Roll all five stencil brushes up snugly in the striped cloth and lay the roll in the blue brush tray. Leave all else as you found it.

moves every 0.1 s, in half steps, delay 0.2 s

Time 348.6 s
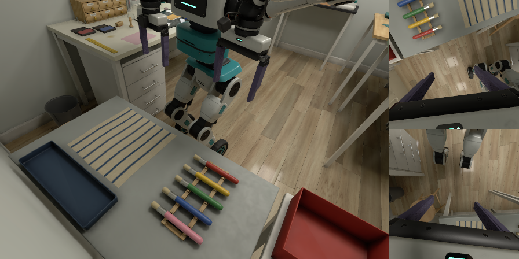C545 R461596442500600500569500428128e411541498 L532588381500600500431500572128e601518411

hold
B500500503
B500500511
B500500522
B500500532
R502500499 L503500500 B500500542
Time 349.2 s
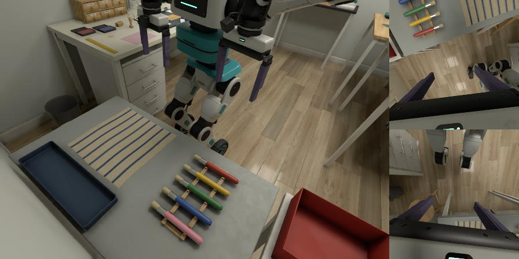C545 R462596441500600500571500429128e412541496 L535588381500600500429500570128e602518413

B500500551
B500500559
B500500565
B500500570
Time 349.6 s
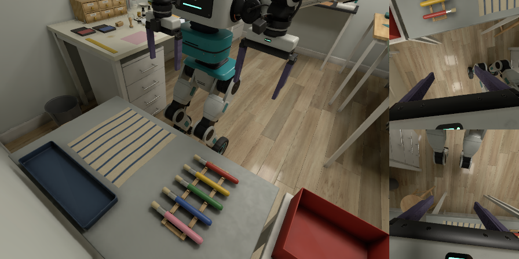C545 R474596433500600500580500440128e415541483 L554588385500600500420500560128e615519424

L503500500 B500500574
B500500577
R503500500 B500500577
B500500576
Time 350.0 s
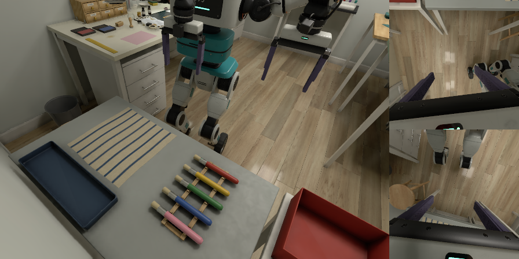C545 R493596425500600500591500459128e424541461 L582588396500600500409500541128e632519447

R500500500 B500500573
B500500569
B500500564
B500500558
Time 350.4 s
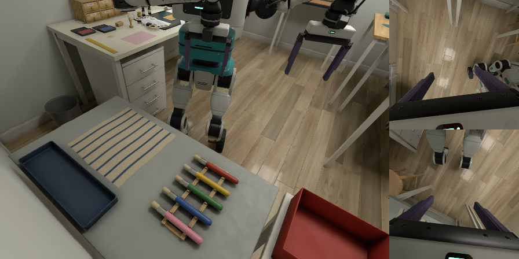C545 R514596422500600500598500482128e440541440 L608588414499600500402499518128e645519476

B500500550
L499500498 B500500540
R497500500 B500500530
B500500520
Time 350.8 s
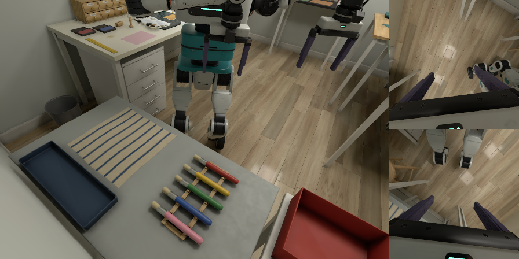C545 R530596422500600500600500499128e455541427 L624588431499600500400499501128e650519499

L497500500 B500500510
B503500498
L499500498 B511500485
B521500472
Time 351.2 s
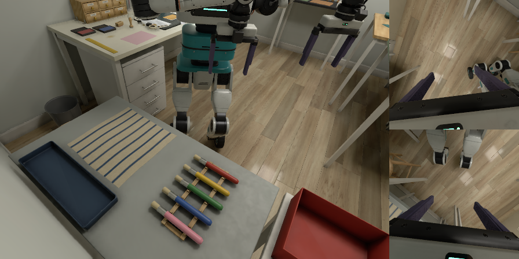C545 R535596423500600500600500504128e460541423 L628588436500600500400500496128e651519508

R498502497 B530499461
L498500497 B537498450
B544497441
B549497434
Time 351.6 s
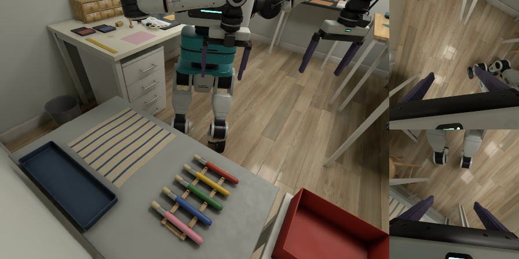C545 R526596412500600500600500494128e453541419 L620588415500600500400500506128e650519489

B553497429
R499500498 L499500498 B554497427
R497500500 B554496427
B553496429
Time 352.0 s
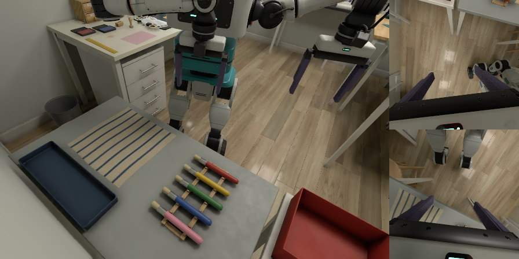C545 R502596390500600500596500473128e434541413 L595588373500600500404500527128e640518441

B550497433
B544497440
L501500502 B537498449
R501498502 B530499459
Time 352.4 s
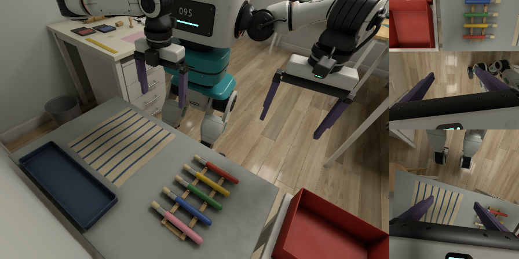C545 R474596373500600500588500453128e412541411 L561588337500600501412500547128e619518392

B522499471
L503500500 B512500483
R504498502 L504498502
hold
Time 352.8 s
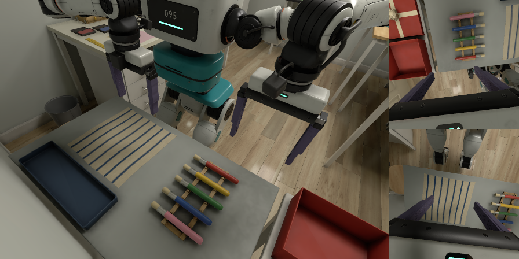C545 R457596367501600500582500443128e399541412 L540588321500600501418500557128e602518366

hold
hold
hold
hold
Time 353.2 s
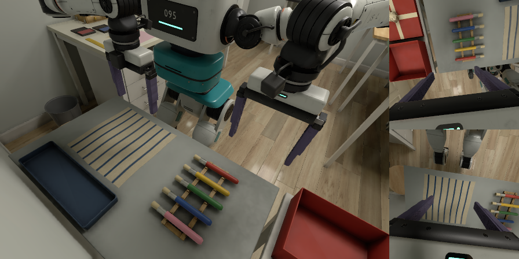C545 R458596367500600500582500443128e398541412 L540588321500600500418500557128e601518365

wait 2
L503502500
L506504501501502502500
L508506501501504502500
L510508503501506502500
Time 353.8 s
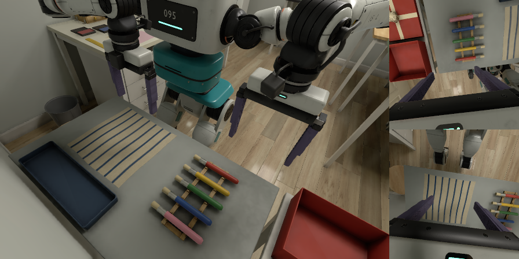C545 R458596367500600500582500443128e398541412 L540588321500600500418500557128e601519365

L510510503501508504500
L511512504501510504500
L510514507501512504500
L509518506502514506500e512524506
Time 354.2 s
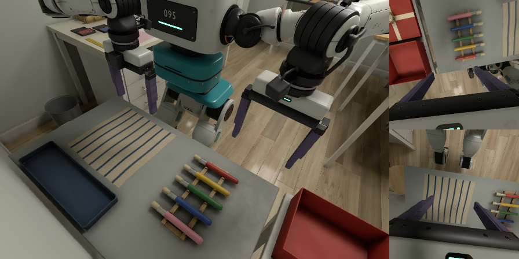C545 R458596367500600500582500443128e398541412 L542590322497600501421497561128e604522366

L506520508504516505500e515532504
L503524510502518506500e514538502
L498524511502522506500e513538501
L491526512503524508500e510540497
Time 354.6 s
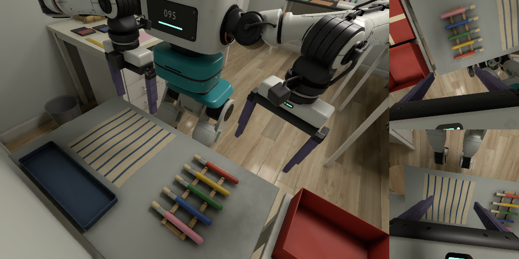C545 R458596367500600500582500443128e398541412 L544594324493600504429492570128e607528368

L487528512503526508500e504540492
L482526513500530507500e503542490
L478524514500534507500e501540487
L472524513500536507500e494534482
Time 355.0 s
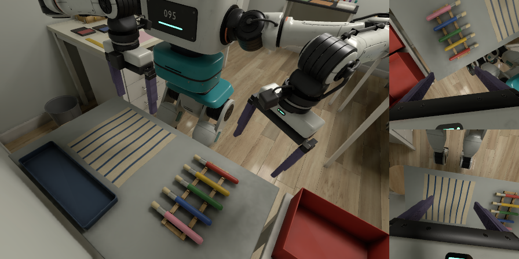C545 R458596367500600500582500443128e398541412 L542600326488599507445487582128e609536368

L469522513499538506500e493532480
L468518511496538505500e491532477
L467516509496540505500e489526476
L467514509495540504500e485518473
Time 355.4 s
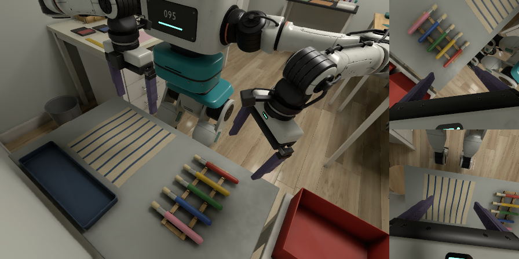C545 R458596367500600500582500443128e398541412 L535605329485598510472486595128e608544364

L470512510494540502500
L472508509493540500500
L475506506492538499500e481510474
L478504504492536496500
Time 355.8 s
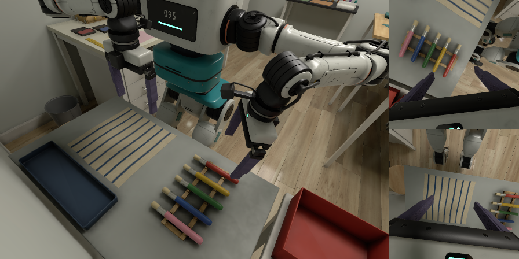C545 R458596367500600500582500443128e398541412 L528608331486598511503489599128e605549359

L481502501492534496500
L486500498492532496500
L489498498492530496500
L490496497492528496500
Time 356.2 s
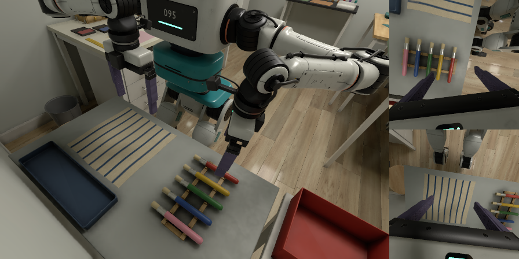C545 R458596367500600500582500443128e398540412 L524608332492599508530495595128e600552353

L495496496494524495500
L498496497494518495500
L498498497494516495500
L499498496495514496500e494484492
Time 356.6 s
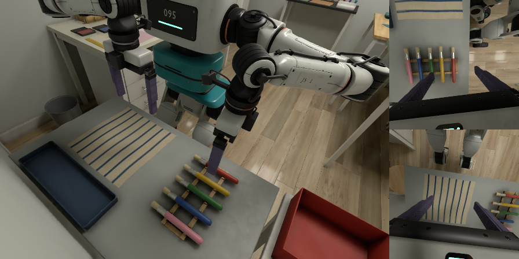C545 R458596367500600500582500443128e398540412 L522608331497600504549499587128e596554349

L500498497498510497500
hold
L500500500499502498500
hold
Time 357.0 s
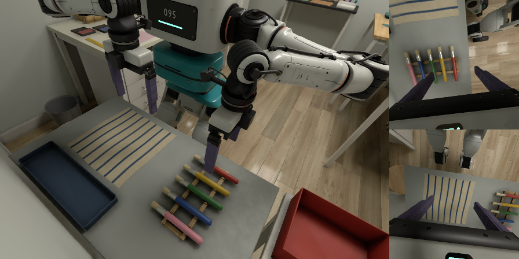C545 R458596367500600500582500443128e398540412 L522607331500600500557500582128e595552347

hold
Le505484504
hold
R491506502502510493472 L500510500501500502460
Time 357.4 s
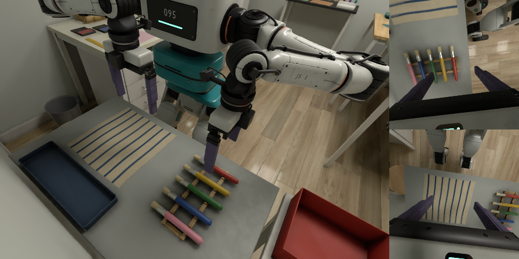C545 R458596367500600500582500443128e398540412 L522607331500600500557500582128e594553347

R476516505503526480500 L501526502501500502460
R464522509504536472500 L500538500500498500460
R460524510505540469500 L500546500500498500460
R462526508506542468500 L500546500500500500460
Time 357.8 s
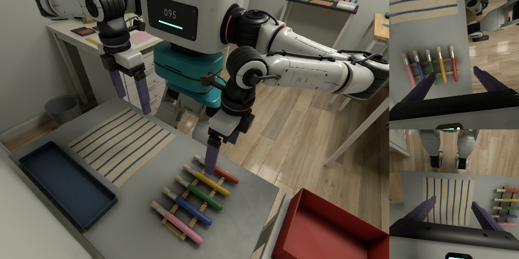C545 R454598368510600501574493433103e394543415 L522611331499600500557500582111e595552348

R463526507506542468500 L501540502500500500460
R462526508505542469500 L500526500500500500475
R462526508505542469500 L500512500
R462524508506540468500
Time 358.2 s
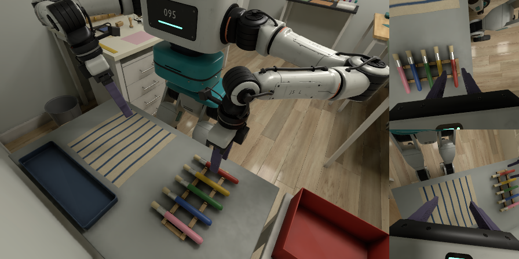C545 R446604370534594498545482413100e381554429 L522620331500600501556500583039e595554348

R463524510507540470500 L500500500
R462526508506542471500
R462526508505540469500
R462524508505540469500
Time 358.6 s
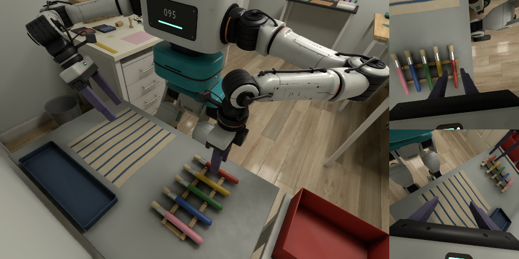C545 R437609372553584488510479403100e372564446 L522621331500600501557500582039e595554348

R462524508505542469500
R463526510506542468500
R462526508506540468500
R463524507505540469500
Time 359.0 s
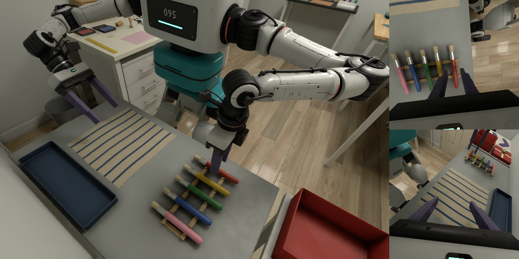C545 R428615374565570471474485405100e369571465 L522621331500600501557500582039e595554348

R463524507506540471500
R472518506503530478500
R487510502500514490500
hold
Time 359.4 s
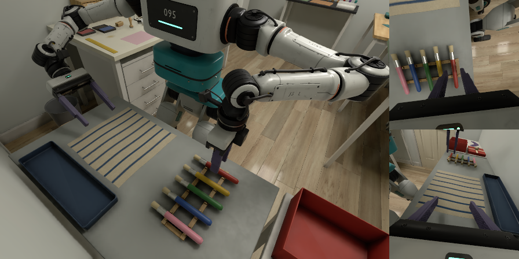C545 R420620376568556453444499417100e370574481 L522621331500600501557500582039e595554348

hold
hold
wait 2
R503498500
hold
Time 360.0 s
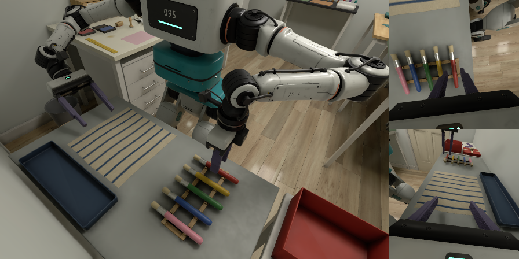C545 R419621376568554451442500419100e371575484 L522621331500600501557500582039e595554348

hold
hold
L502514499
L502528499
L503534500
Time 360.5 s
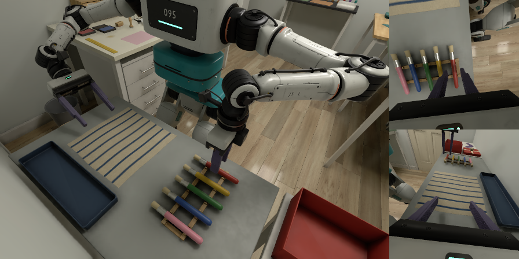C545 R420621376568554451442500419100e371575484 L522621331500600501557500582039e595554348

L500530500
L500520500
L500512500498500501460
hold
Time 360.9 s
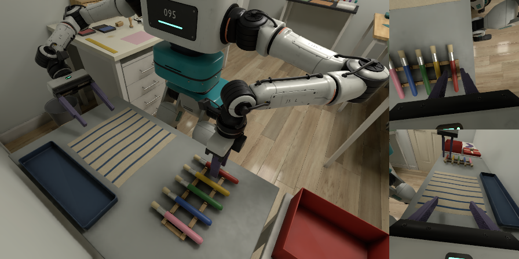C545 R420621376568554451442500419100e371575484 L522628331500600501557500582039e595555348

hold
hold
hold
L500500500
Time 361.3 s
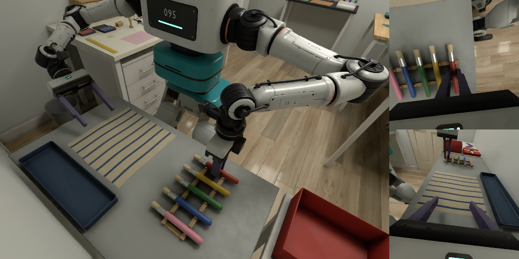C545 R420621376568554451442500419100e371575484 L522629330499600500557500582015e596555349

L500496500
L500474500
L494452502
L465450513
L433458524502502499500
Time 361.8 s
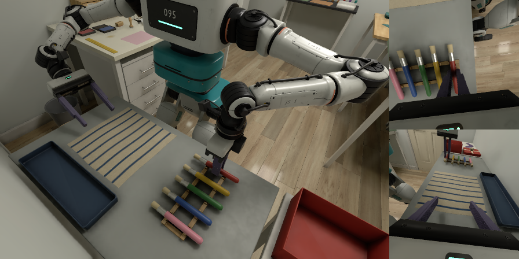C545 R420621376568554451442500419100e371575484 L522627330499600500557501582014e596555349

L409478532e416514440
L397494536
L391500538
L391502538
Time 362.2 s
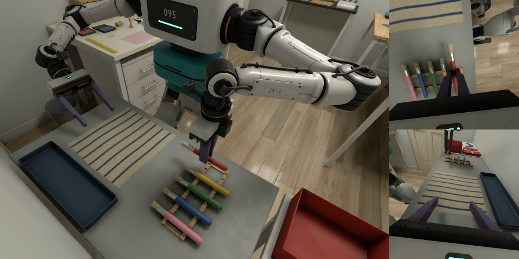C545 R420621376568554451442500419100e371575484 L509618335500600500557500582014e584556340

L391502538
L391502538
L392502539e384506488
L392502539500502503500e384500498
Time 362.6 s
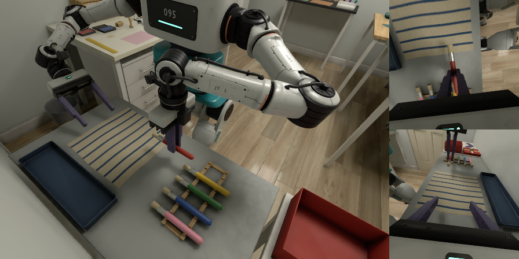C545 R420621376568554451442500419100e371575483 L485618344500600500557499582014e558561330

L391502538e389502507
L393504537e389500517
L403510534
L420522529
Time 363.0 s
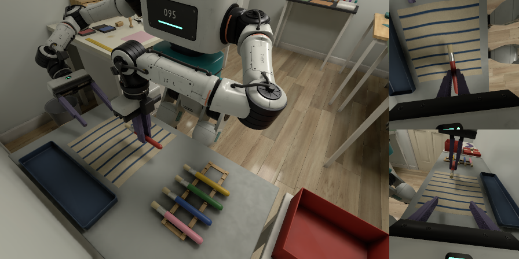C545 R420621376568554451442500419100e371575484 L461619352501600500558500582014e532562329

L453540517
L484550505
L499542498
L500528500
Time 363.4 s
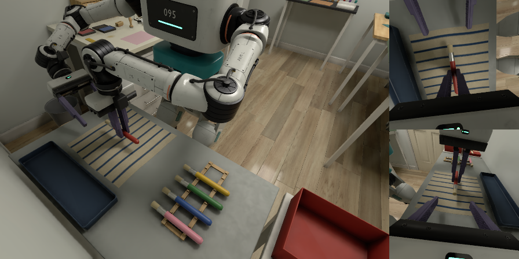C545 R420621376568554451442500419100e371575484 L444624359500600500558500582014e515564334

L500514500
hold
hold
hold
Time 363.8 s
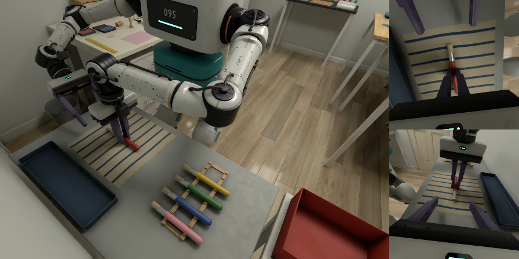C545 R420621376568554451442500419100e371575484 L443631359499600500558500581014e515568335

L500500500500500500510
L500500500500500500507
hold
hold
L500496500
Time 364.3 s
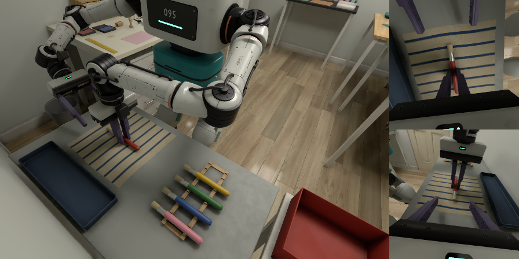C545 R420621376568554451442500419100e371575484 L444631359499600500558500581024e515568335

L500472500
L505450496500500500518
L527446485
L553456471
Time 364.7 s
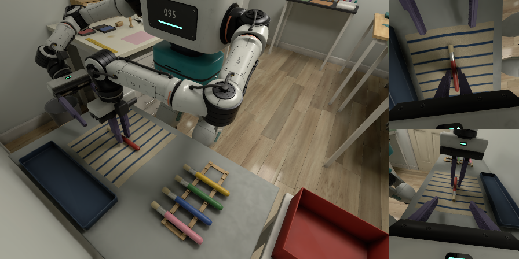C545 R420621376568554451442500419100e371575484 L444626359499600500558500581021e515566335

L582474457
L602490447
L609498442e618490485
L611498441
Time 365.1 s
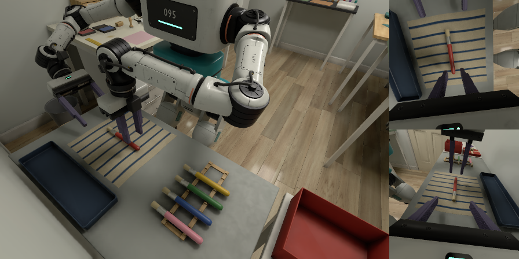C545 R420621376568554451442500419100e371575484 L458618351499600500558501582039e527562330

L611498441500498497500
L609498442
L609498442
L609498442
